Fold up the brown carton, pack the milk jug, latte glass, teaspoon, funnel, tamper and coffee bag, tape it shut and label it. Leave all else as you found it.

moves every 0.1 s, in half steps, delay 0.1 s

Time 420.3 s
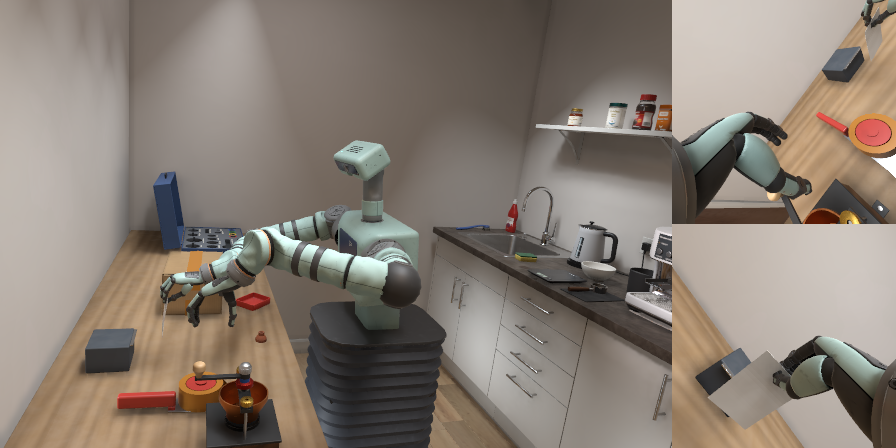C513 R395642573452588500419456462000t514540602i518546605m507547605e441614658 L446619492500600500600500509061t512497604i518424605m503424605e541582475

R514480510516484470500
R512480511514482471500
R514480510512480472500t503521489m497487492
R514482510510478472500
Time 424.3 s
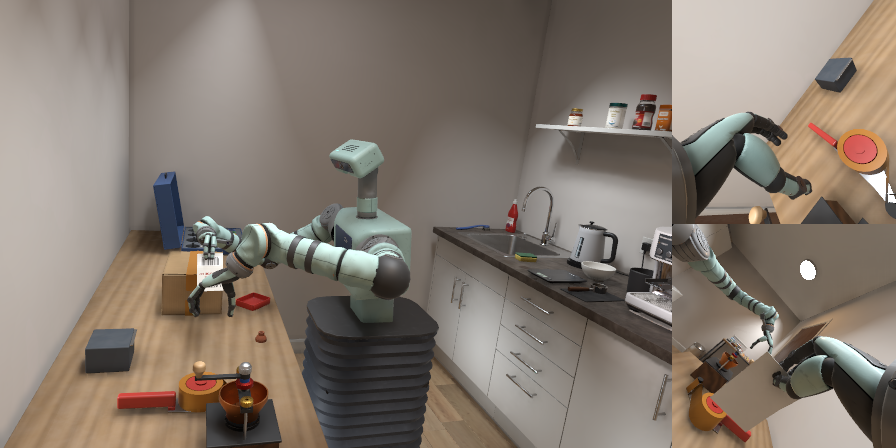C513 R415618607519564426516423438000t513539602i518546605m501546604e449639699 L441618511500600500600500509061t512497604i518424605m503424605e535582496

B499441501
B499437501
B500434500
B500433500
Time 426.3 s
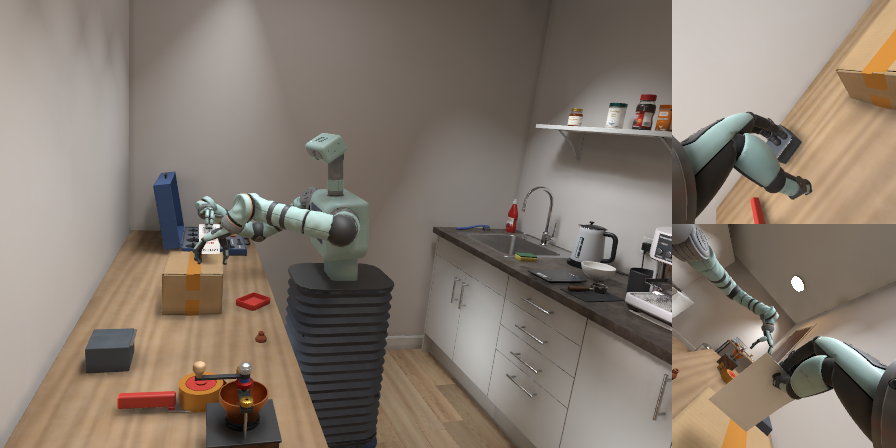C513 R392618695520564426517424438000t512539602i518545604m503546604e426639783 L419619598500600500600500509061t512497604i518424605m503424605e513582582

R507492488
R512490465
R516498455
R515506458
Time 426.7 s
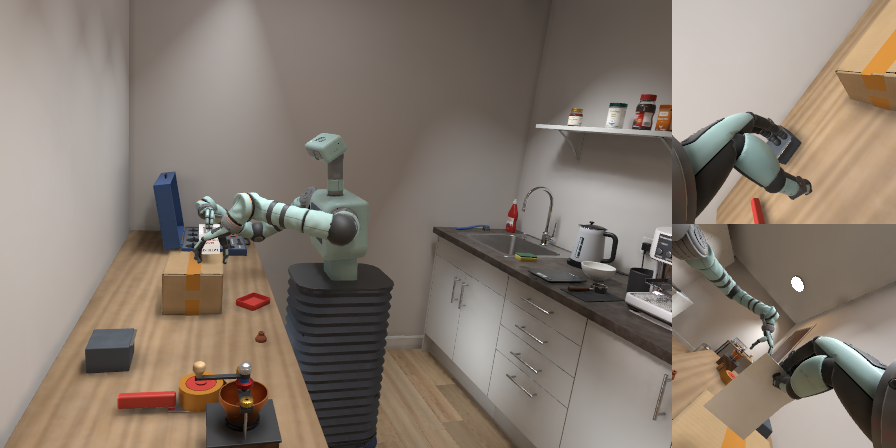C513 R393617690520564426517423438000t512539602i518545604m503546604e425640779 L419618599500600500600500509061t512497604i518424605m503424605e513582582

R510504476
hold
hold
hold
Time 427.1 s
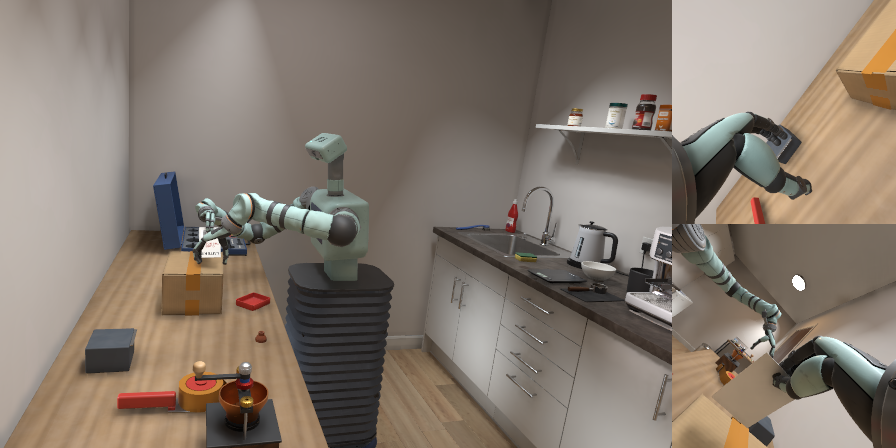C513 R395618685520564426517423438000t512539602i518545604m503546604e425640777 L419618598500600500600500509061t512497604i518424605m503424605e513582582

hold
hold
R501520504
R498542508
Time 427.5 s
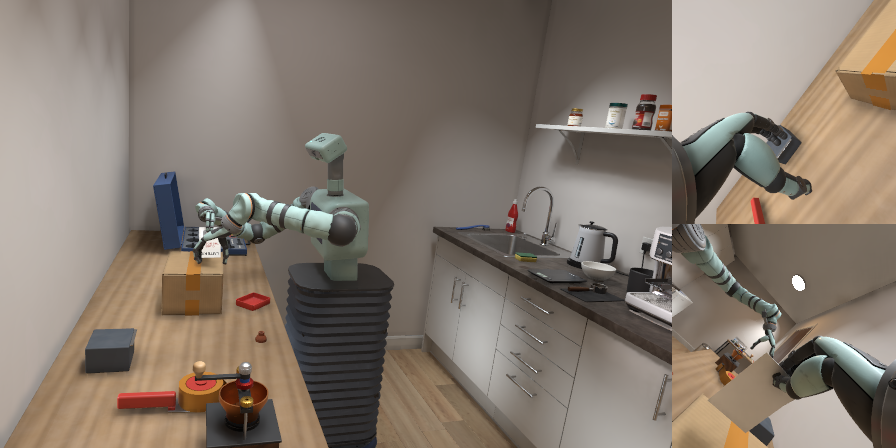C513 R395618685520564426517423438000t512539602i518545604m503546604e425640777 L419618598500600500600500509061t512497604i518424605m503424605e513582582

R496544515
R496538519
R496532522
R494528526t503520490
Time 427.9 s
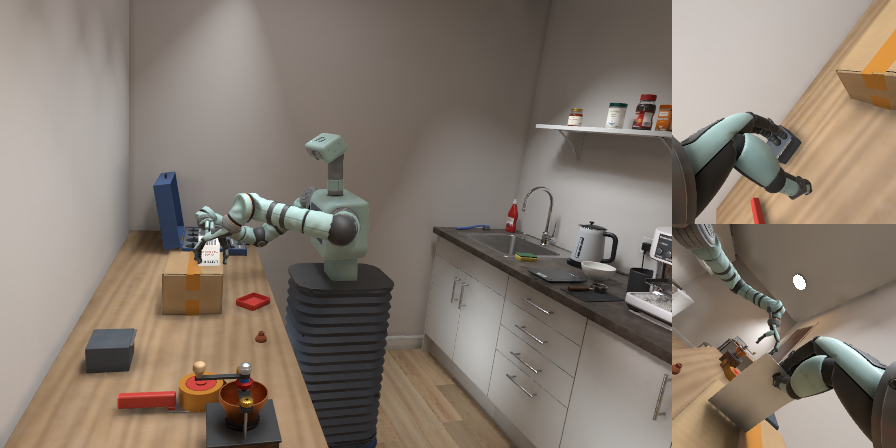C513 R393629688520564426517423438000t512537603i518544604m503546604e430645779 L419618598500600500600500509061t512497604i518424605m503424605e513582582

R495526528
R496528527t504521489
R497528524
R497528521
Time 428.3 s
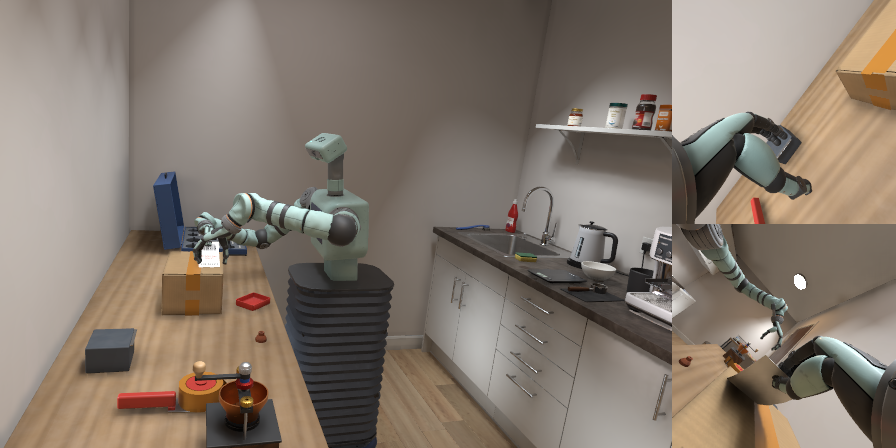C513 R392636694520564426517423438000t512537603i517544604m503545603e432647782 L419618598500600500600500509061t512497604i518424605m503424605e513582582

R498530518
R499528516
R500516510
hold
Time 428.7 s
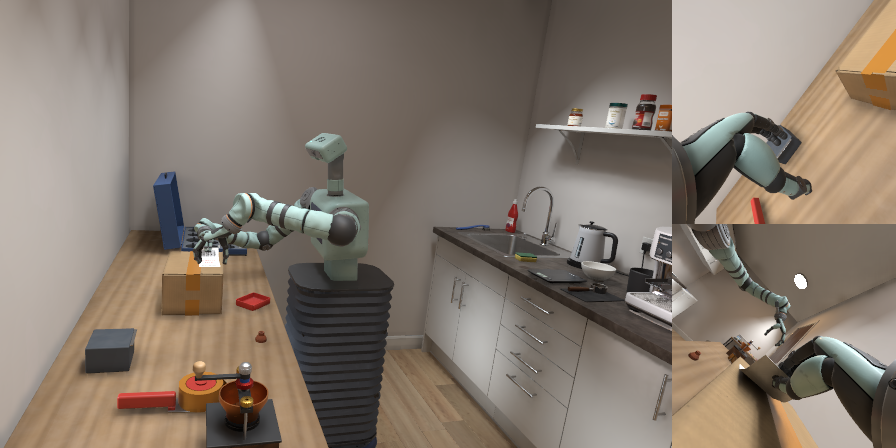C513 R391642697520564426517423438000t512537603i517544604m503545603e434649783 L419618598500600500600500509061t512497604i518424605m503424605e513582582

hold
hold
Rt502511495i499489494m500495497
Rt501500500i500499500m500499500
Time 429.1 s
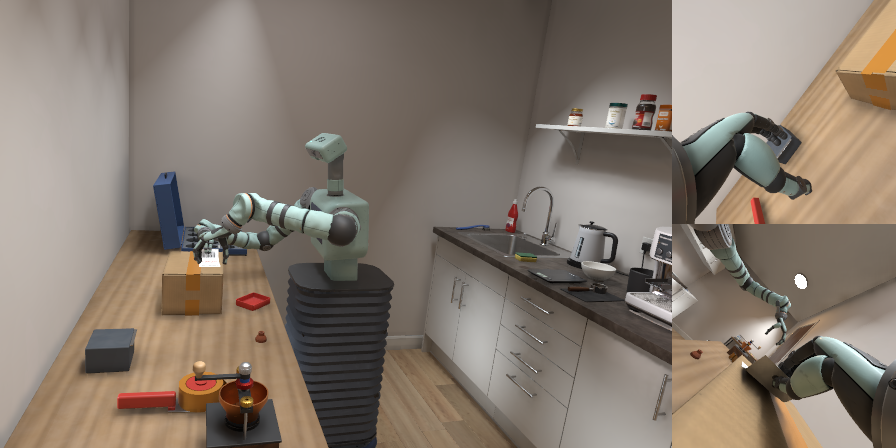C513 R391643697520564426517423438000t512537603i517544604m503545603e434649783 L419618598500600500600500509061t512497604i518424605m503424605e513582582

Rt500499500i500501500m500501500
Rt500499500i501502500m500502500
Rt500498500i500502500m500502500
Rt500497500i500503500m500503500
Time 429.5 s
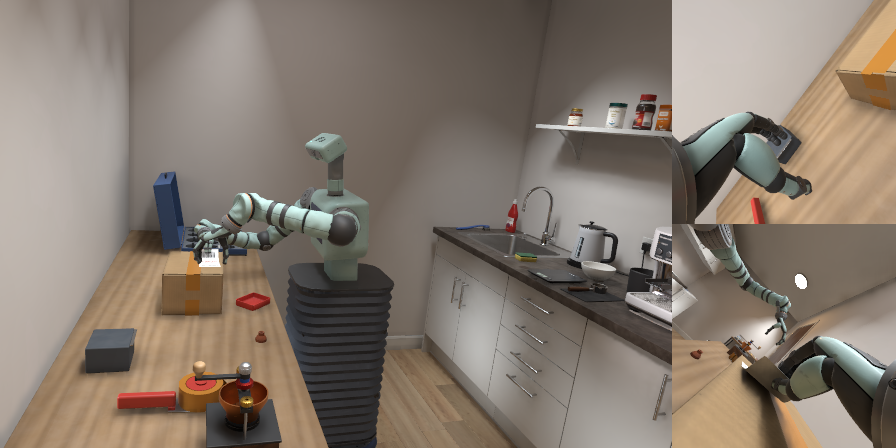C513 R391643697520564426517423438000t512535603i517546604m503547604e434649783 L419618598500600500600500509061t512497604i518424605m503424605e513582582

Rt500489501i500508501m500507501
Rt501487501
Rt501487501i500506501m500505501
Rt501491500
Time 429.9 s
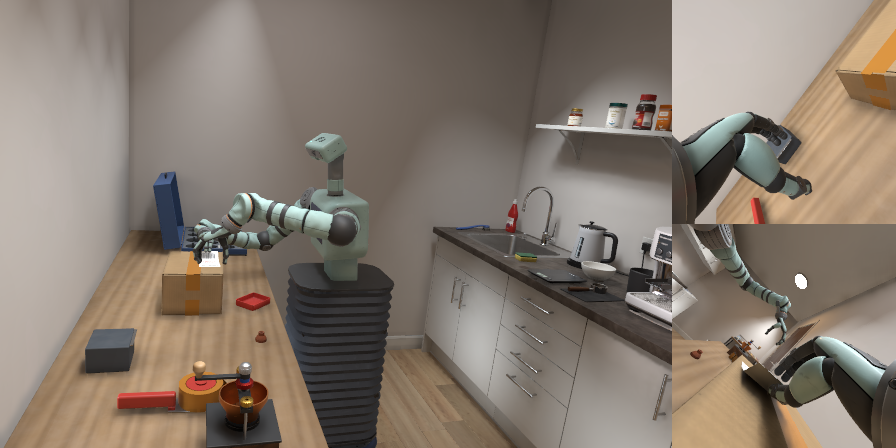C513 R391643697520564426517423438019t512523604i517554605m503554605e434649783 L419618598500600500600500509061t512497604i518424605m503424605e513582582

Rt501494500
Rm500501500
R500496510t501498500
R497498524t501500500i500501500
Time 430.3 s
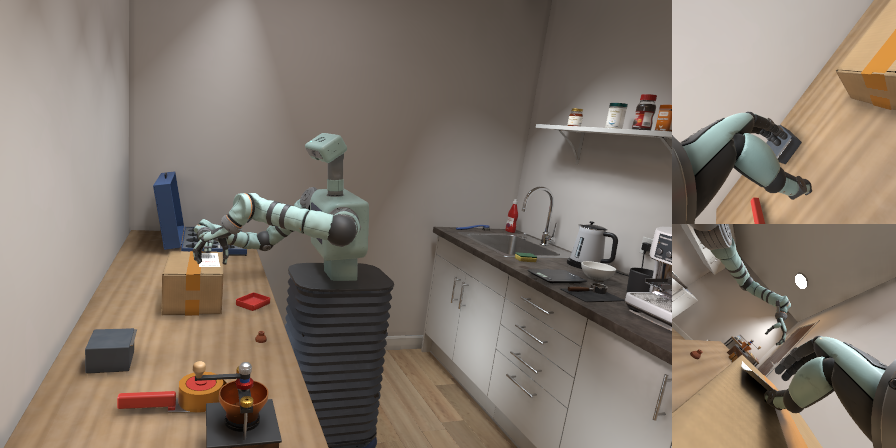C513 R391643697520564426517423438025t513518604i517555605m503555605e434649783 L419618598500600500600500509061t512497604i518424605m503424605e513582582

R495498535t501503500
R493498536t500505500
R494496531
R495492525504500502500
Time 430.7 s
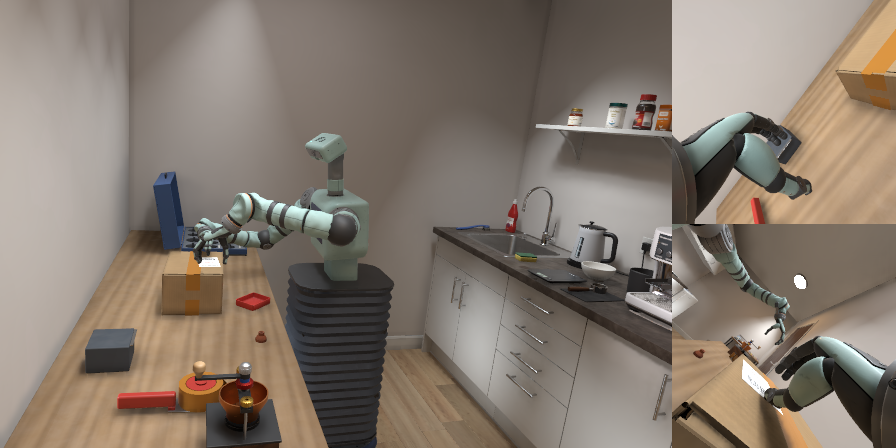C513 R389643705520564426517423438021t513522604i517556605m503555605e434648787 L419618599500600500600500509061t512497604i518424605m503424605e513582582

R498486518514500503500
R501480512525500505500
R501474504532500507500
R501472502533500509500
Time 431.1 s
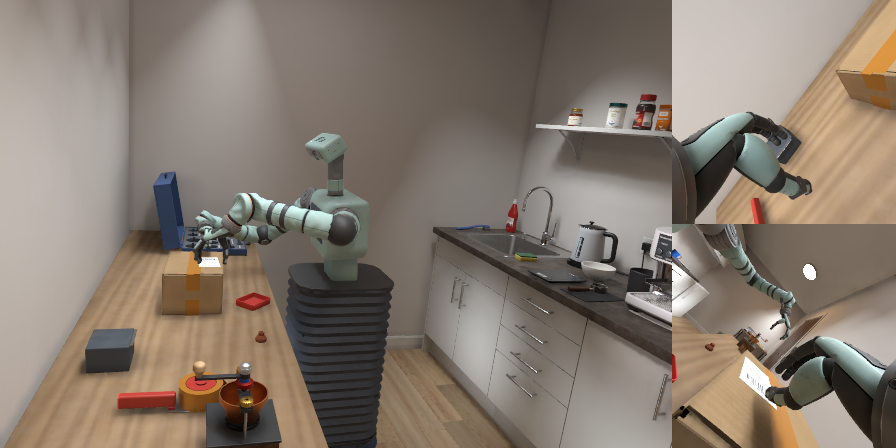C513 R388639707517577438519436426020t513523604i517556605m503555605e430642792 L419618598500600500600500509061t512497604i518424605m503424605e513582582

R503472501533500509500
R503472501533500509500
R503478501526500506500
R501488502512500504500
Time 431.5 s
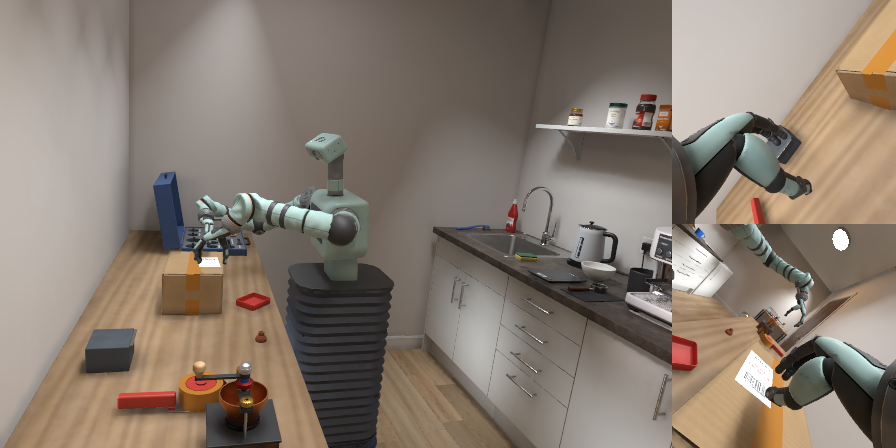C513 R388635708511590458523456413020t513523604i517556605m503556605e424631794 L419618598500600500600500509061t512497604i518424605m503424605e513582582

hold
hold
hold
R506496459512494504500t500504500i500495500m500496500
R510496416526490506500
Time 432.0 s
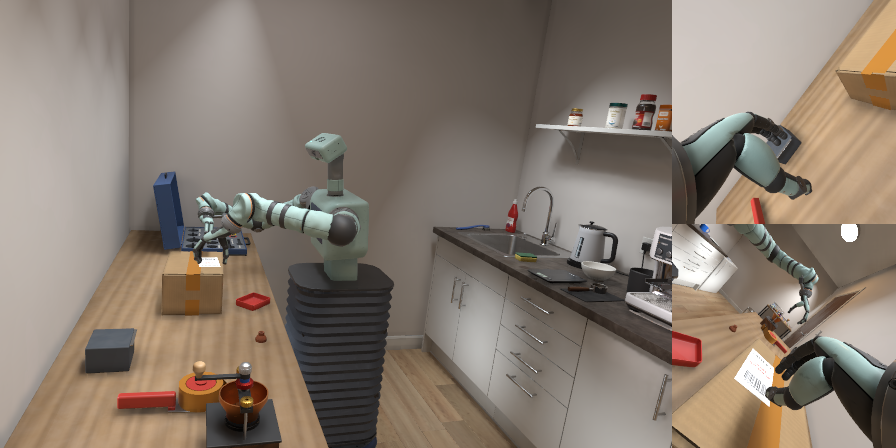C513 R388635707510591460524459412020t513523604i517555605m503555605e421629790 L419618599500600500600500509061t512497604i518424605m503424605e513582582

R511500403530490508500i500495500m500495500
R516508407526492509500t500503500i500495500m500495500
R519518422513496505500t499503500i500495500m500495500
R519526439t499503500i500494500m500495500
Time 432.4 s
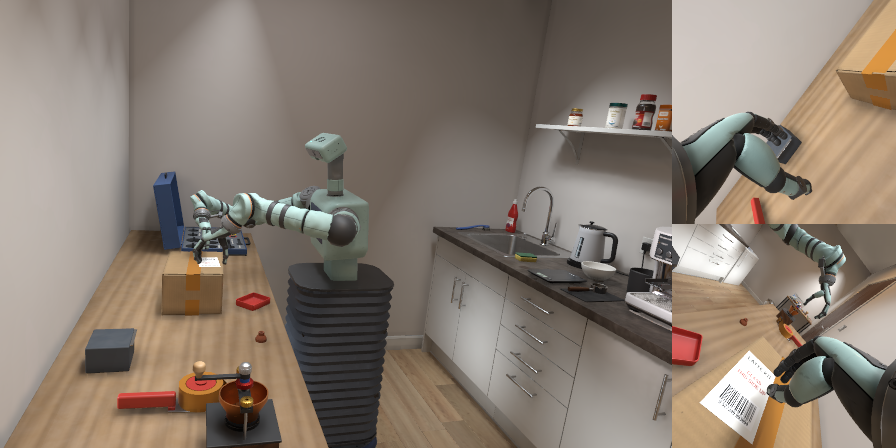C513 R390636689508597478532477408011t513527604i517550606m503550605e415622776 L418619598500600500600500509061t512497604i518424605m503424605e513582582

R515532458t500503500i500494500m500495500
R510534476t500504500m500495500
R506530491t500504500
R503526498t500504500i500498499
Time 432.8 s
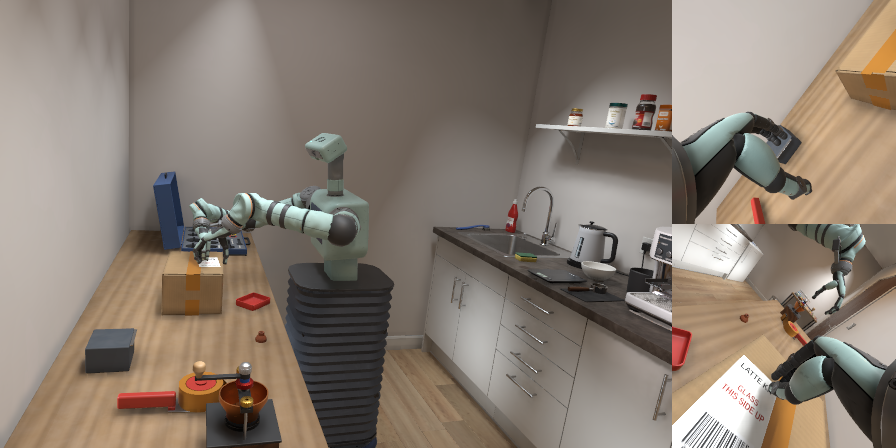C513 R394644678507598480532479408000t513531604i517543606m503543605e417626767 L419618598500600500600500509061t512497604i518424605m503424605e513582582

R501514502t500504500
Rt500504500
Rt500502499i500496499m500499499
Rt502515494i499487495m501494497
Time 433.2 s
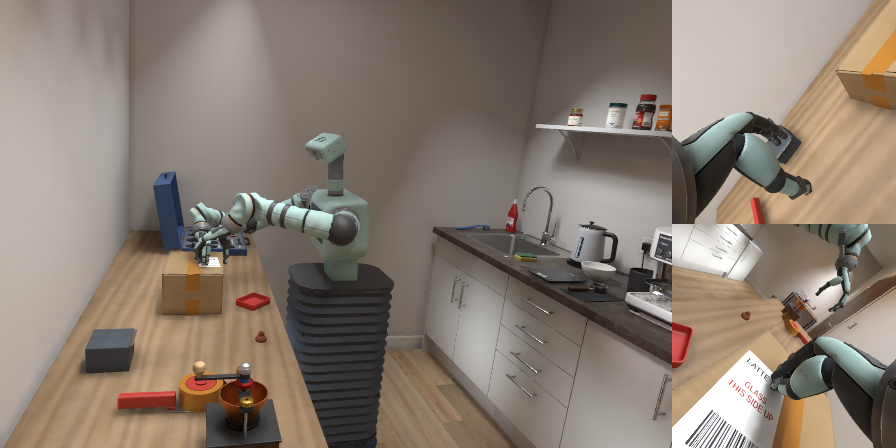C513 R394646678507598480532479408000t512535604i517544606m503542605e417627767 L419618599500600500600500509061t512497604i518424605m503424605e513582582

Rt504528484i498478488m501489494
R501502502t506535476i497473483m501487492
R500500507t505528482i497478487m500491494
R497498517t506527483m500491494
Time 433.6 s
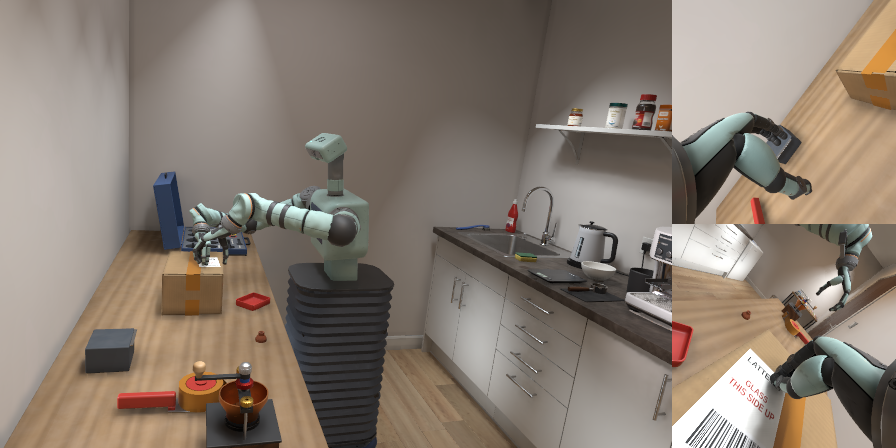C513 R393647678507598480532479408000t511540602i518538604m504539604e417627767 L419619598500600500600500509061t512497604i518424605m503424605e513582582

R495500528t507530478i497478485m501489493
R490500538
R486502546
R485502549
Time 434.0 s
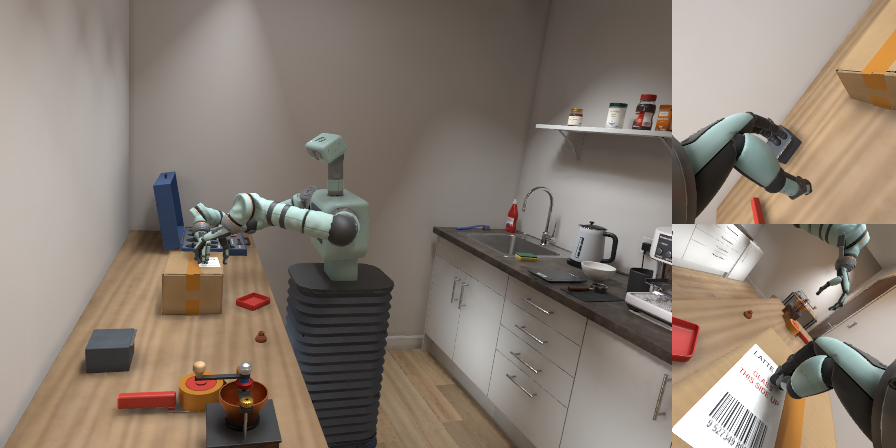C513 R391647684507598479532478408000t511541601i518538604m503539603e417627773 L419618598500600500600500509061t512497604i518424605m503424605e513582582

R486504551i497478486
R485504552t507529480m502489494
R486504551
R499504544
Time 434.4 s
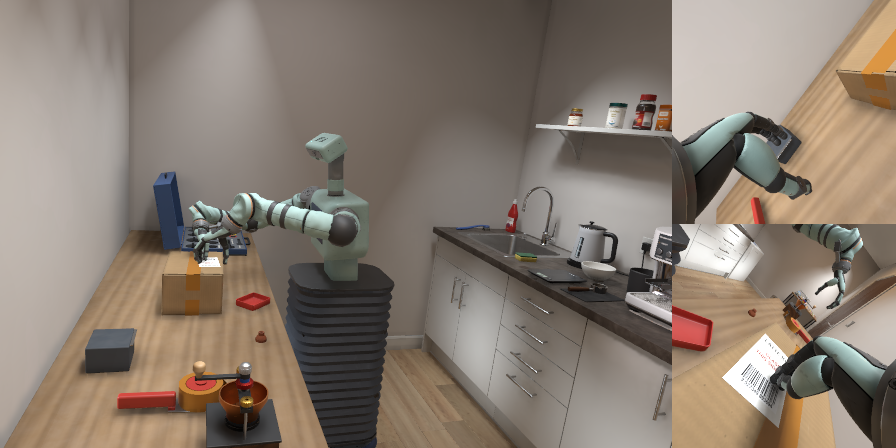C513 R388647694507598479532478408000t511542601i518538604m503539603e418627780 L419618598500600500600500509061t512497604i518424605m503424605e513582582

R513504537t507527482i497479487m502490494
R530504526t504521487i499485491m501493496
R540504512t503514492i500489495m501495498
R534504489t501508496i501495498m500498500
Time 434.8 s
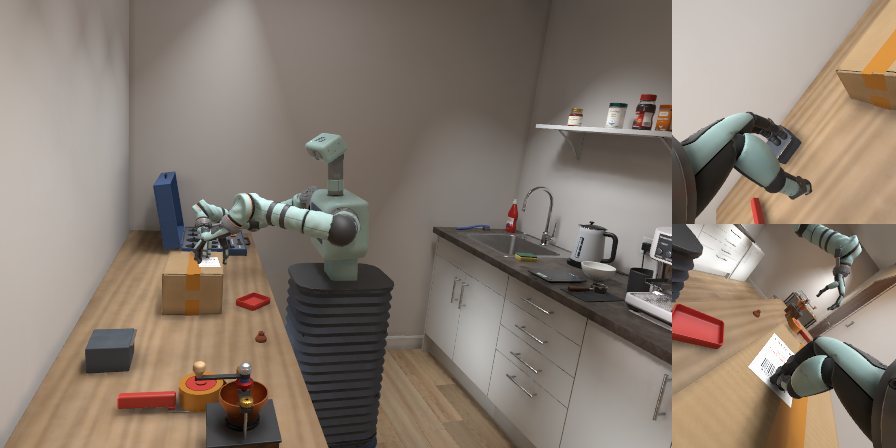C513 R391647700507598479532478408000t511541602i517537604m504540603e420629787 L419618598500600500600500509061t512497604i518424605m503424605e513582582

R526504467t500500498i503501500m498501501
R522504454t503513493i501491496m500497499
R519502450t504526483i497483490m500493496
R518502452t506531479i498479486m501491495
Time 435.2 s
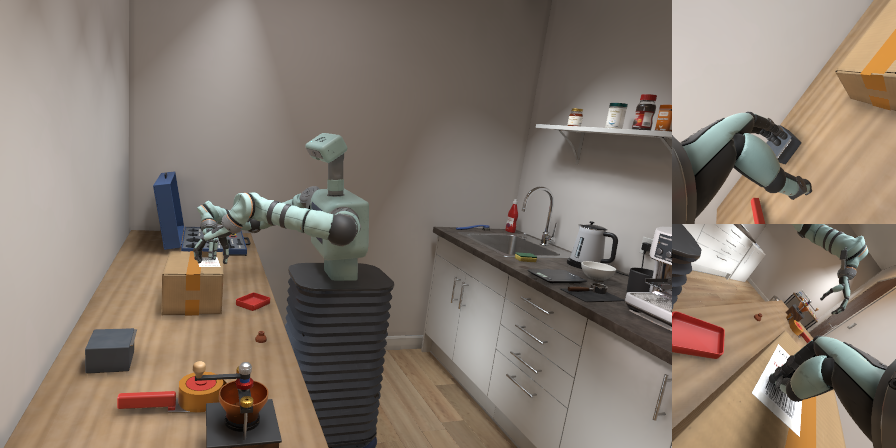C513 R397647693507598480532479408000t510539601i516537603m503538603e419629781 L419618599500600500600500509061t512497604i518424605m503424605e513582582

R518504452m500490494
R519504453t507532478
R518504456
R512504472t508532479i498481487m500489494
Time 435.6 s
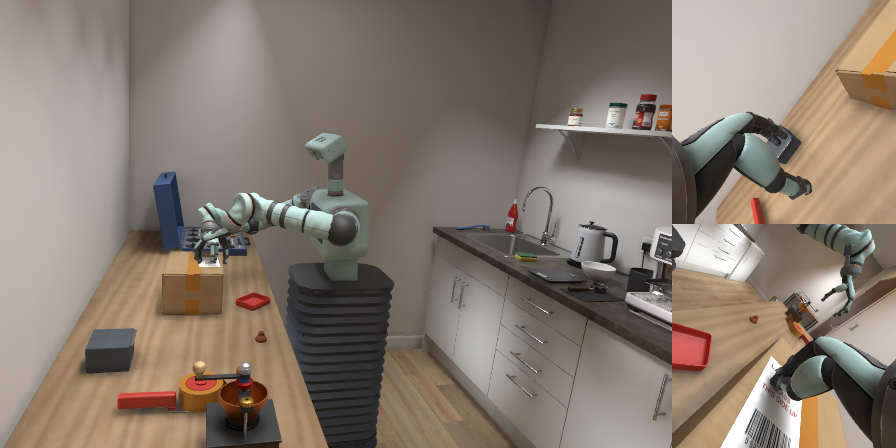C513 R400647683507598480532479408000t511540601i517535603m504539603e418629774 L419618599500600500600500509061t512497604i518424605m503424605e513582582

hold
hold
hold
R496466512t507530480i498481487m501490494
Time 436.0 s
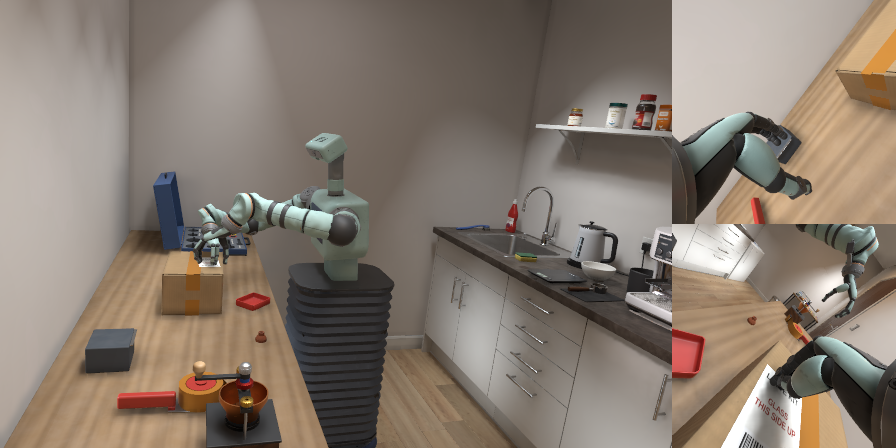C513 R401647681507598480532479408000t511541602i517535603m504539603e418629773 L419618599500600500600500509061t512497604i518424605m503424605e513582582

R491436526503498501500t505516491i499493496m500500499
R487434545t502486503i501518504m499521503
R484448565t502466503i501536502m498533502
R478458578t502461503i500536501m500528502
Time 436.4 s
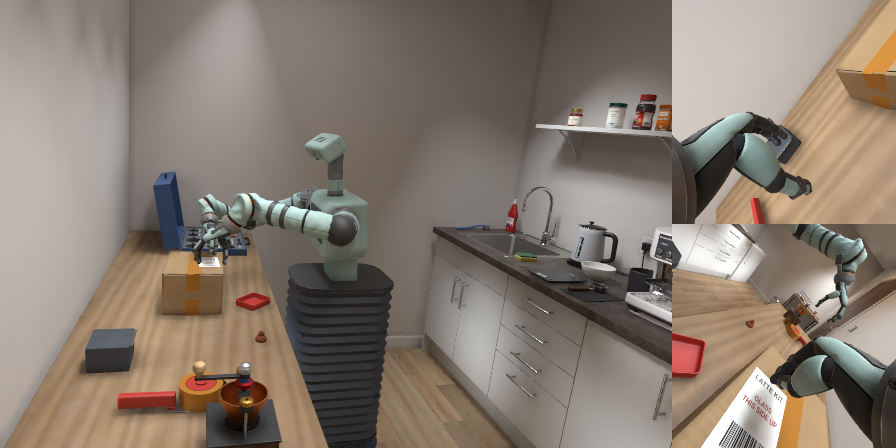C513 R399638686507598481533480408000t511542601i518539604m503543604e416623777 L418619598500600500600500509061t512497604i518424605m503424605e513582582

R474464586t501471501m501518499
R472466587m501509499
R474468586
R476468585
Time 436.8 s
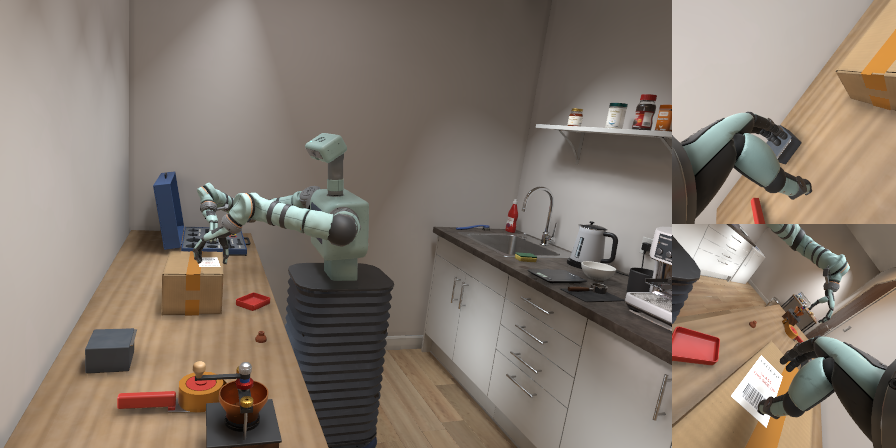C513 R392629706506598481533479408058t513504605i518575605m503575605e417616793 L419618598500600500600500509061t512497604i518424605m503424605e513582582

R478468588
R486468589
R493468589
R503470590
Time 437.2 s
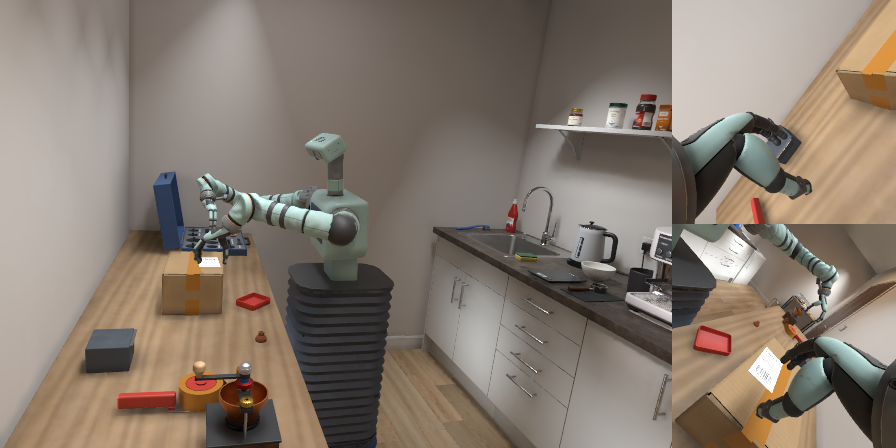C513 R387622725506598481533479408060t512503604i518575605m503576605e420610805 L419618598500600500600500509061t512497604i518424605m503424605e513582582

R512474584
R509484552
hold
hold
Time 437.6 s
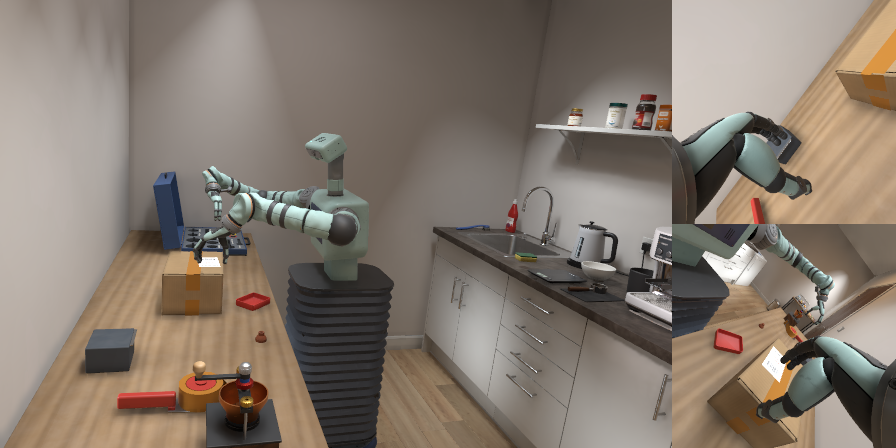C513 R388618739506598480533479408060t512503604i518575605m503576605e425607813 L419618599500600500600500509061t512497604i518424605m503424605e513582582

hold
hold
R504496502
hold
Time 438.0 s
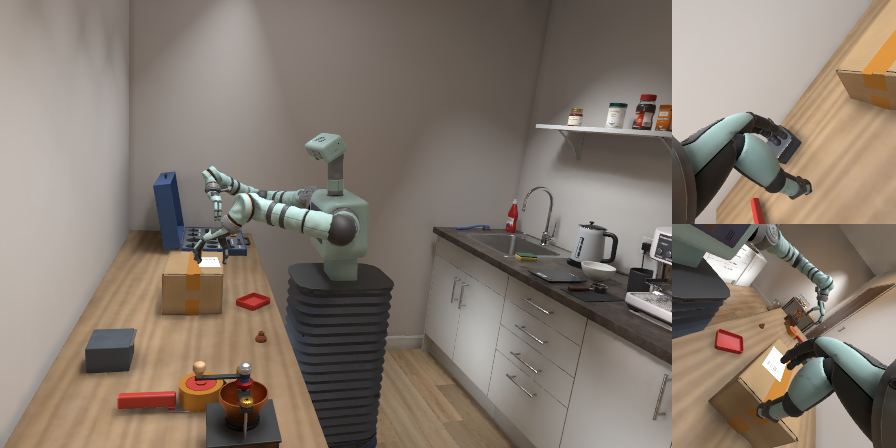C513 R388618739507598481533480408060t512503604i518575605m503576605e424607813 L418618598500600500600500509061t512497604i518424605m503424605e513582582

hold
hold
hold
hold
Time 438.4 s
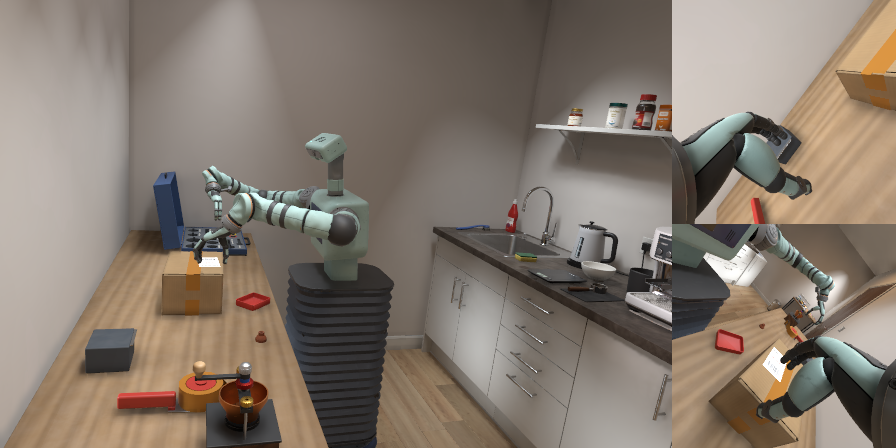C513 R388618739507598481533480408060t512503604i518575605m503576605e424607813 L419618599500600500600500509061t512497604i518424605m503424605e513582582

hold
hold
hold
hold
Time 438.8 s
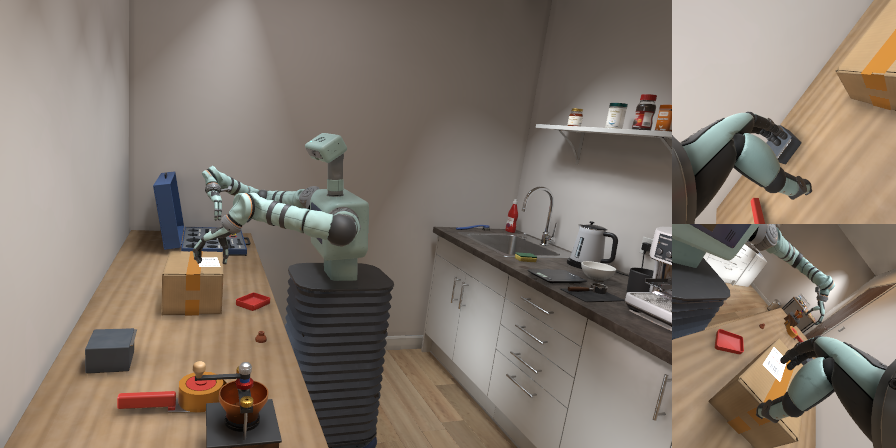C513 R388618739507598481533480408060t512503604i518575605m503576605e424607813 L419618599500600500600500509061t512497604i518424605m503424605e513582582

hold
hold
hold
hold
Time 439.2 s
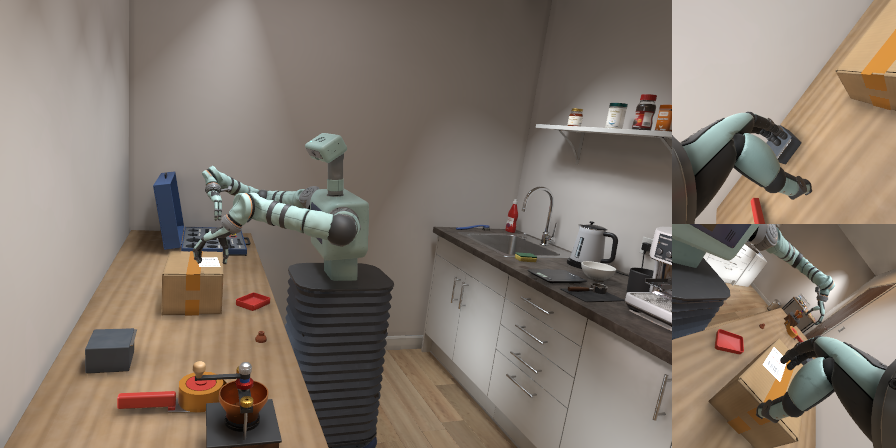C513 R388618739507598481533480408060t512503604i518575605m503576605e424607813 L419618599500600500600500509061t512497604i518424605m503424605e513582582

done
